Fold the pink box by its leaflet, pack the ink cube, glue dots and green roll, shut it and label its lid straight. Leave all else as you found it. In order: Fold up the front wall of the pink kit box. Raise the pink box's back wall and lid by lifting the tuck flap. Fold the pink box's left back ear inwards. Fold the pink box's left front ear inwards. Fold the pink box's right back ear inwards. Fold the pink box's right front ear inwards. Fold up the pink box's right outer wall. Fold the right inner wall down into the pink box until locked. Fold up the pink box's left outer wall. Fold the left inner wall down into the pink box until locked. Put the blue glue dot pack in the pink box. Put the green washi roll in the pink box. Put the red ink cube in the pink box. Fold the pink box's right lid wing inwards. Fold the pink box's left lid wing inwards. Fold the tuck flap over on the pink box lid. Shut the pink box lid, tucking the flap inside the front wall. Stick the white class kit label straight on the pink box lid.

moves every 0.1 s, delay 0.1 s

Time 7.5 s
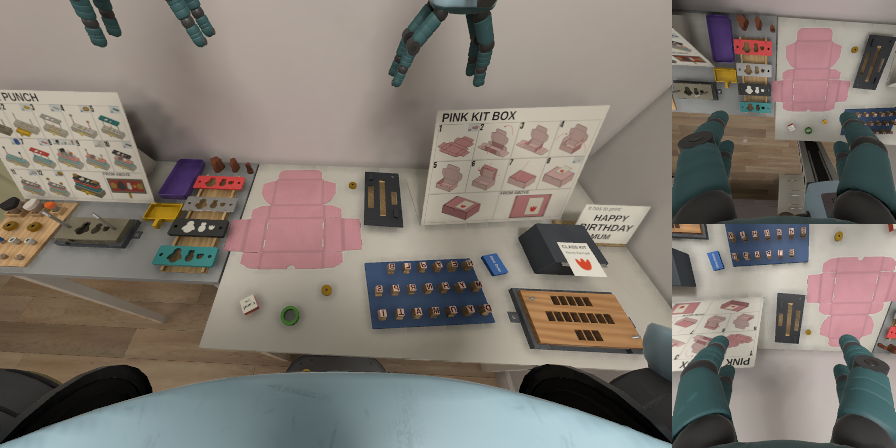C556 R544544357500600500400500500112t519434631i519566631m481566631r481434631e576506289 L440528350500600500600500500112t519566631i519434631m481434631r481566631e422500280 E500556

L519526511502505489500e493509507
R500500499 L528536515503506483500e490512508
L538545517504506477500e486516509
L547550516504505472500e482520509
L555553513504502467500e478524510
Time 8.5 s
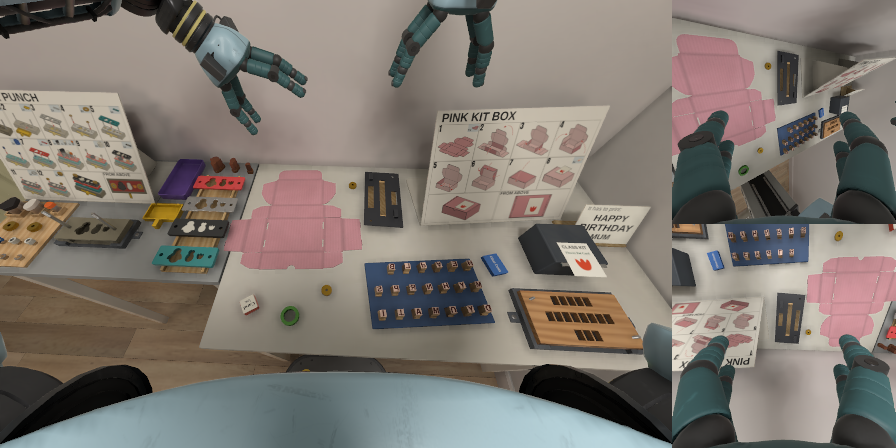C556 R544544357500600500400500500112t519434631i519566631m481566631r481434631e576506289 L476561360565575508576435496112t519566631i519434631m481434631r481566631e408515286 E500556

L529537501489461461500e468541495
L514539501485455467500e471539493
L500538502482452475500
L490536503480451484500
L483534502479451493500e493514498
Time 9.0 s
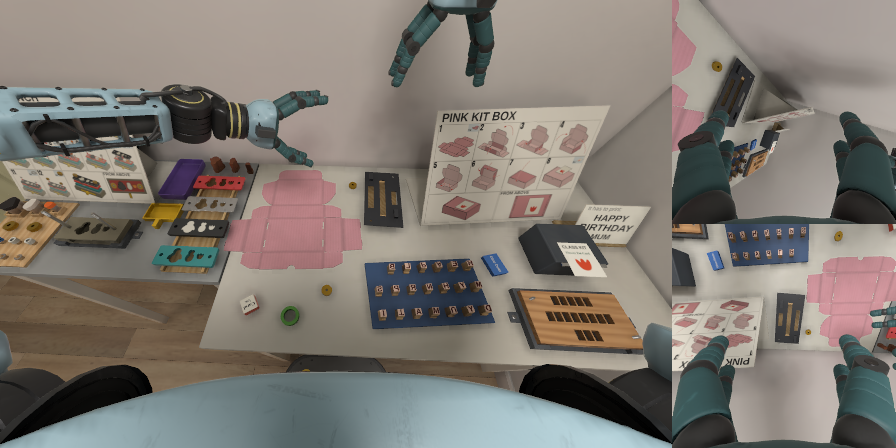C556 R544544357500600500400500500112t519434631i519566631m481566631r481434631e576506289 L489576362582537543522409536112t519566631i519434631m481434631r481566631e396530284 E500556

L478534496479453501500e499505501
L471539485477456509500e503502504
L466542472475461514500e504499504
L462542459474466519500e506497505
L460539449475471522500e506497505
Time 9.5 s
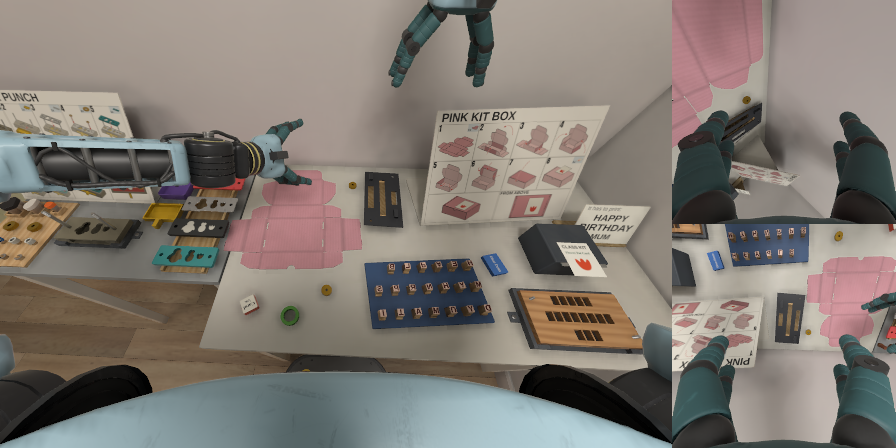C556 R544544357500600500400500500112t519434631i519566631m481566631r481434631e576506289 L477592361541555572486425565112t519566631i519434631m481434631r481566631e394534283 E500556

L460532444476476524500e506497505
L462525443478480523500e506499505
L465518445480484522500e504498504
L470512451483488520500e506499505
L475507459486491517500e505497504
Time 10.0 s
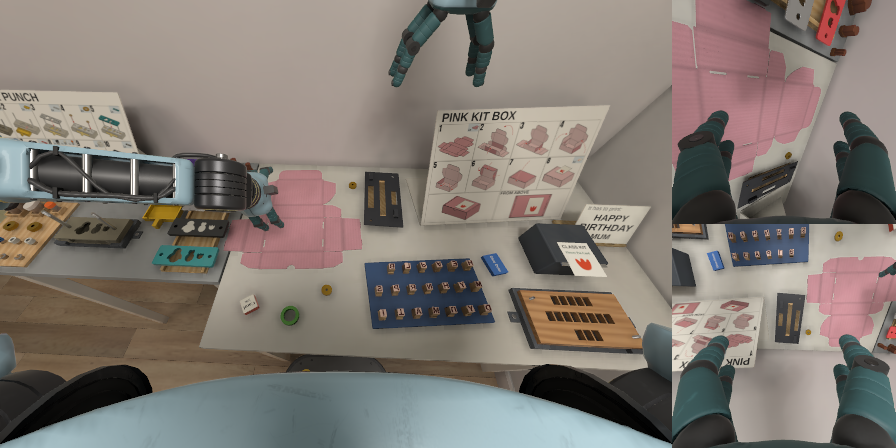C556 R544544357500600500400500500112t519434631i519566631m481566631r481434631e576506289 L460606339496583556481444581112t519566631i519434631m481434631r481566631e395534284 E500556

L482503470489494513500e505499504
L488501481493496509500
L494499490
hold
L500499498
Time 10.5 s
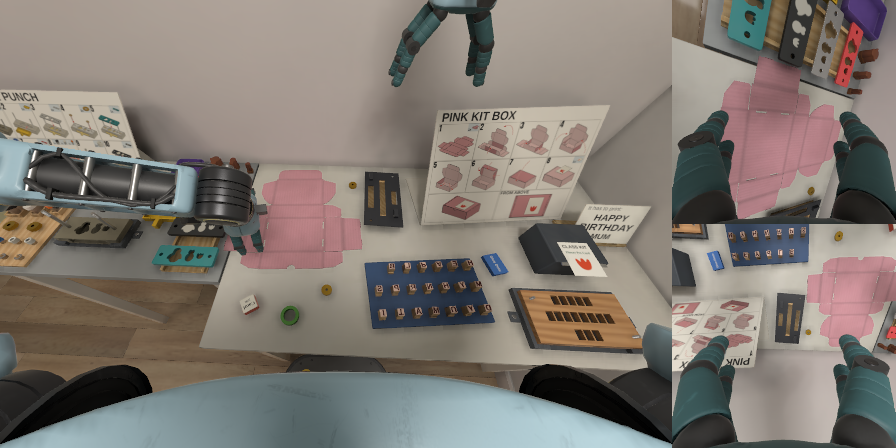C556 R544544357500600500400500500112t519434631i519566631m481566631r481434631e576506289 L452608326476587542482453587112t519566631i519434631m481434631r481566631e396533285 E500556

hold
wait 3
L501499498
hold
hold
hold
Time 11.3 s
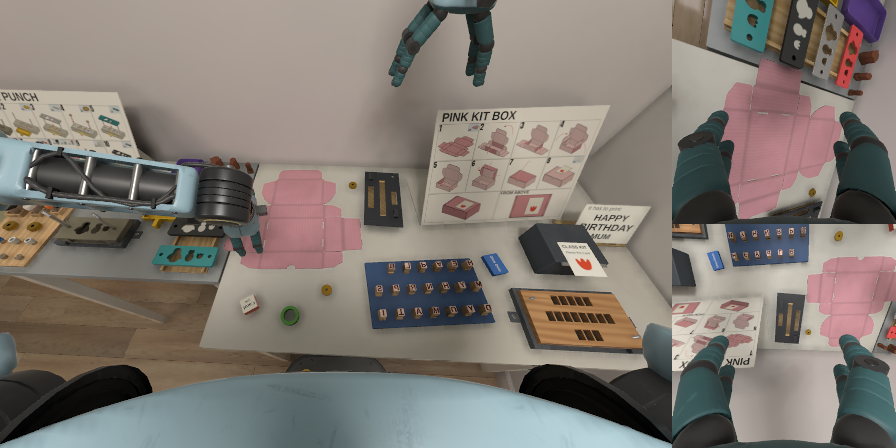C556 R544544357500600500400500500112t519434631i519566631m481566631r481434631e576506289 L452608326476587542482453587112t519566631i519434631m481434631r481566631e396533285 E500556

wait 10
R498507499499500499500
R491523500498500497500e496511511
R480546501496500494500e494523519
R467570500495499492500e491537528
R456589495496498491500e489549532
R445599488498497493500e487561533
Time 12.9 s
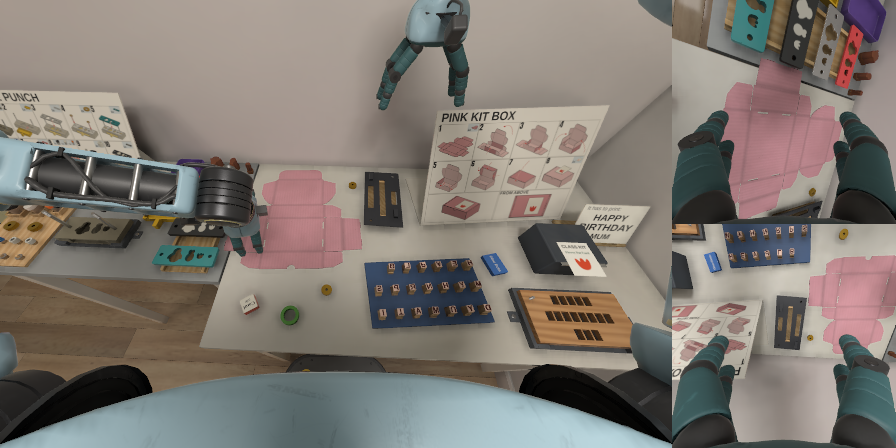C556 R538557358506600496400506500112t519434631i519566631m481566631r481434631e574512295 L452608326476587542482453587112t519566631i519434631m481434631r481566631e396533285 E500556

R438598480501497497500e487568529
R434589473503498503500e489573523
R436574471505499507500e488568516
R443557472505501510500e491561509
R455539477504502510500e493549504 Le499501500
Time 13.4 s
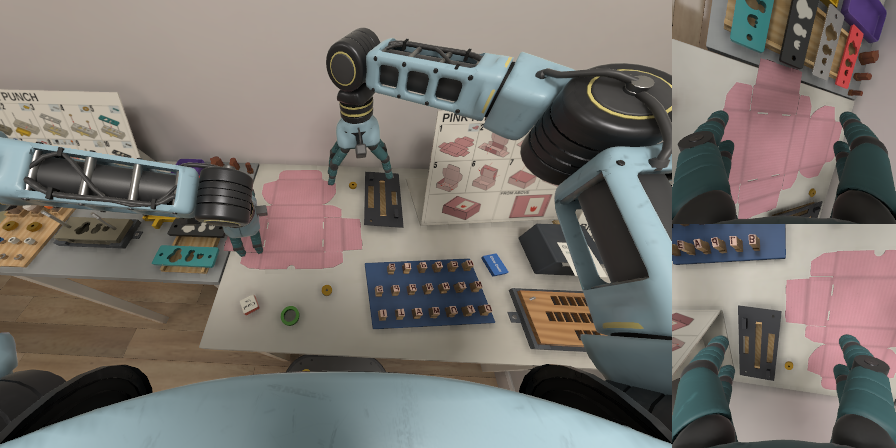C556 R513596350510599496401510496112t519434631i519566631m481566631r481434631e569539306 L452608326476587542482453587112t519566631i519434631m481434631r481566631e396533285 E500556

R471523484503503509500e498533501
R485511491e499519500
hold
hold
hold
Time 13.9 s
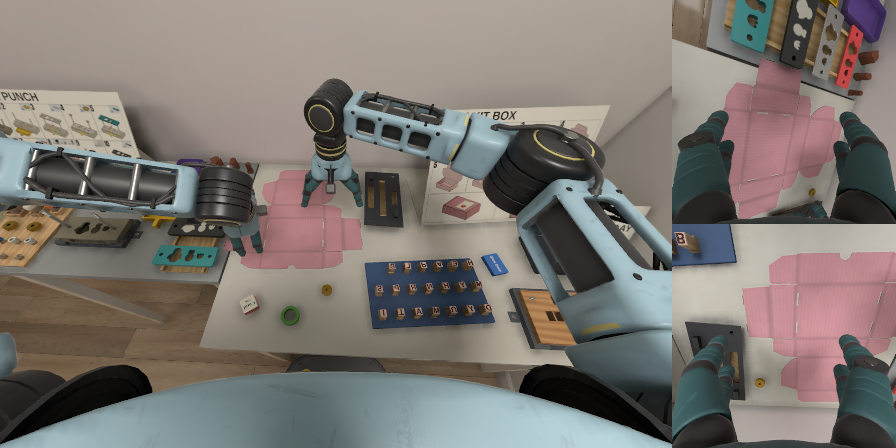C556 R500607344500600500400500499112t519434631i519566631m481566631r481434631e567553307 L452608326476587542482453587112t519566631i519434631m481434631r481566631e396533285 E500556

hold
hold
R501499498
R502498498
hold
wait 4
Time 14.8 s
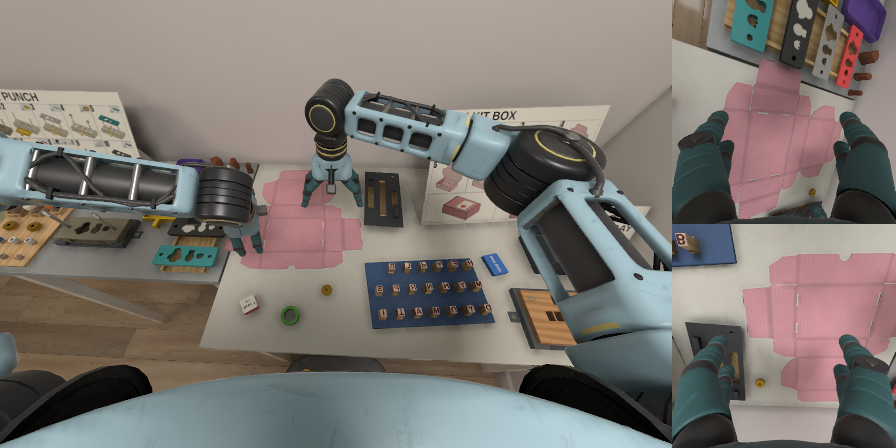C556 R500607344500600500400500499112t519434631i519566631m481566631r481434631e568553307 L452608326476587542482453587112t519566631i519434631m481434631r481566631e396533285 E500556

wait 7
R502512498t500504500i500496500m500496500r500504500 L503507495t500495500i500505500m500505500r500495500
R502525498t500512500i500488500m500488500r500512500 L505514492t500488500i500512500m500512500r500488500
R503535499t500512500 L507520489t500488500i500512500m500512500r500488500
R503538499t500511500i500489500m500489500r500511500 L507521489t500489500i500511500m500511500r500489500
R503537499500499500500t500511500i500490500m500490500r500510500 L508521488t500489500i500511500m500511500r500489500
R502537498t500510498i500489499m500489499r500511499 L508521488t500489496i500511498m500511498r500489498
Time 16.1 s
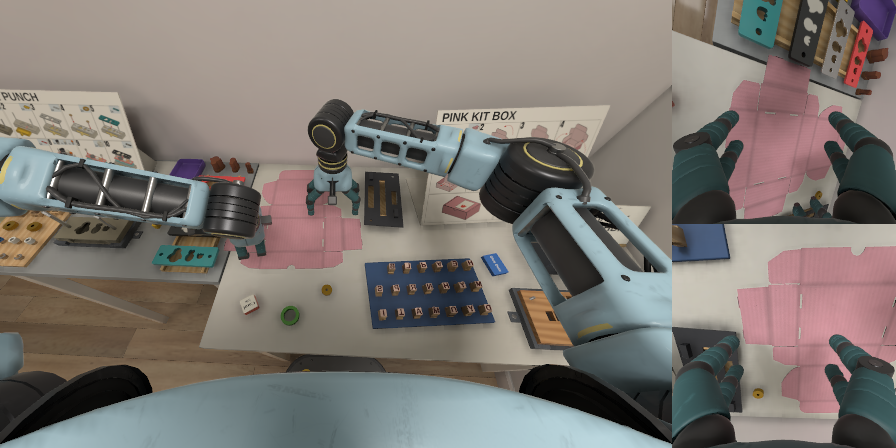C556 R501617344500600500400500499091t519447631i519554631m481554632r481446631e568557307 L454613323476587542482453587091t519553631i519446631m481446631r481554631e398535287 E500556

R502537499t500503500i500495500m500495500r500505500 L508521487t500489490i500511493m500511493r500489493
R502536499t500514500i500478499m500478499r500522499 L507521488t500484484i500512487m500512487r500488487
R502531499t500503500i500496500m500496500r500504500e496511498 L507521488t500486485i500516483m500516483r500484483
R502525499t500514496i500482498m500482498r500518498 L507521488t500495500i500511498m500511498r500489498
R501518499t500496499i500506499m500506499r500494499 L507521488t500500498i500503495m500503495r500497495
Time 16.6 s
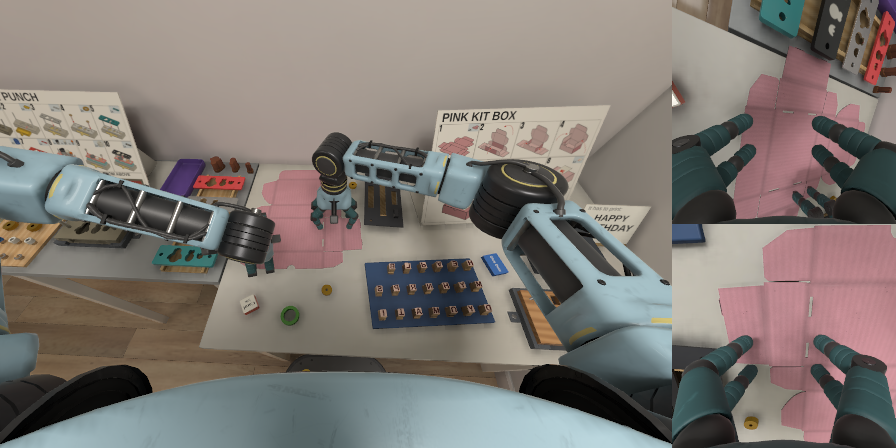C556 R501633344500600500400500498059t519462631i519537631m481537631r481463631e566565305 L457623318476587542482453587051t519532617i519464621m481464621r481536621e402540292 E500556

R501514499t500495499i500507498m500507498r500493498 L507520489t500499498i500500499m500500499r500500499
R501512499t500492500 L506514492t500489492i500513492m500513492r500487492
R501510499 Lt500497496i500503495m500503495r500497495
R501510498i500504499 Lt500496498i500507497m500507497r500493497
Ri500504500m500504500r500496500 Lt500492494i500513491m500513491r500486491
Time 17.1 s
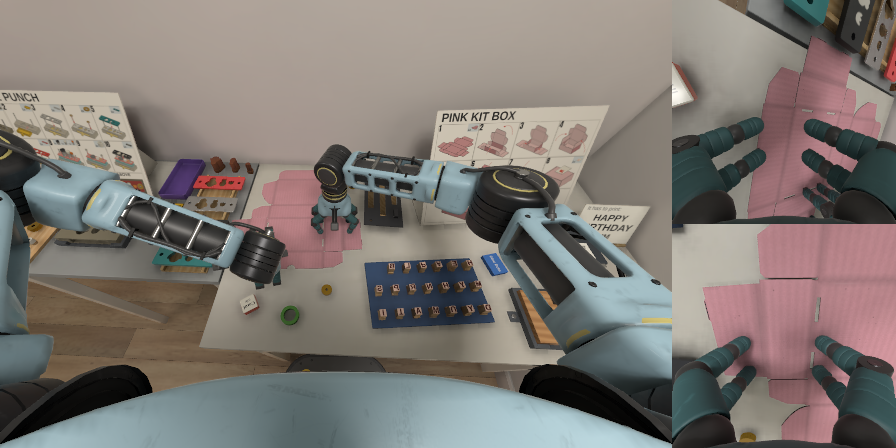C556 R501638344500600500400500498066t519458629i519540629m481540629r481460629e565567306 L459630315476587542482453587033t519524612i519475614m481475614r481525614e406545296 E500556

Rt500499500i500505500m500505500r500495500 Lt500503501i500497499m500497499r500503499
Rt500499500i500506500r500495500 L500500500
Rm500506500r500494500 Lt500507503
Rt500498500i500507500m500507500
Rr500493500
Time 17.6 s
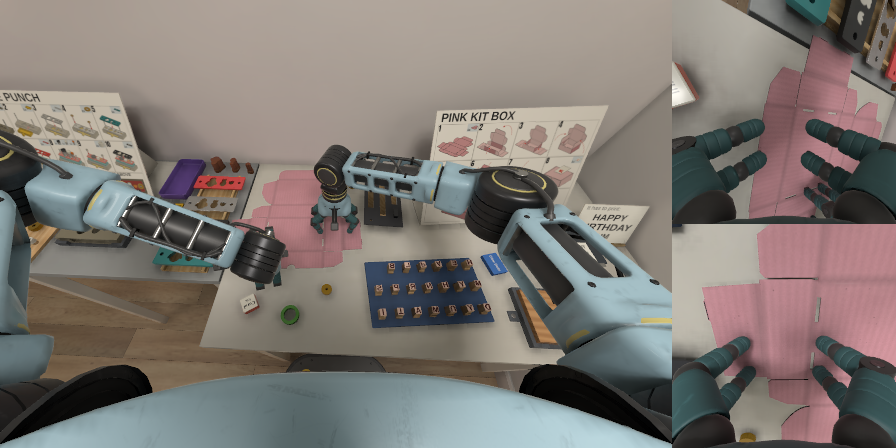C556 R501638345500600500400500498067t519458629i519541628m481540629r481460629e565567306 L459630315476587542482453587037t519527613i519474612m481474612r481526612e406545296 E500556

Rt500498501i500506501m500508500r500493500
Ri500506501 L500500501
Rm500507500
Ri500506501r500498500
Rt500497501r500503501
